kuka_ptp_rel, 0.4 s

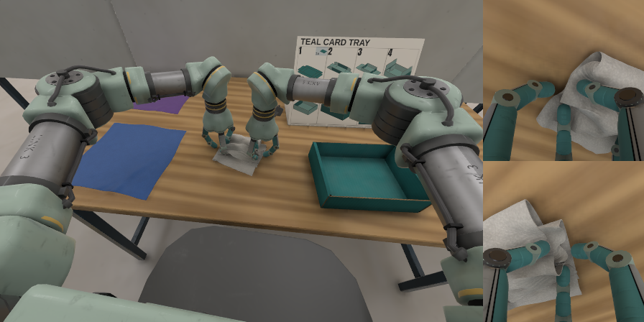R joints 95 6 -101 75 -113 97 8, 545 19 817, 1 0 -100, -87 -49 -1, 29, tips 0 -27 146, 17 10 146, -19 10 145. L joints 92 29 -97 85 -119 101 -10, 560 153 817, 0 0 -100, 83 -56 1, 29, tips 0 27 146, 18 -11 146, -18 -10 145. Torso joints 245. Base. Head 9 49. Camera 104 12 1278, 65 10 -75, 15 -99 0

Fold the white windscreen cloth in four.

R: PTP_REL {A1 0.03, A2 0.63, A3 0.06, A4 1.62, A5 -0.21, A6 -0.09, A7 1.05}
R: GRIP(30.2)
L: PTP_REL {A1 -0.01, A2 0.88, A3 0.01, A4 1.61, A5 -0.16, A6 -0.03, A7 0.75}
L: GRIP(30.1)
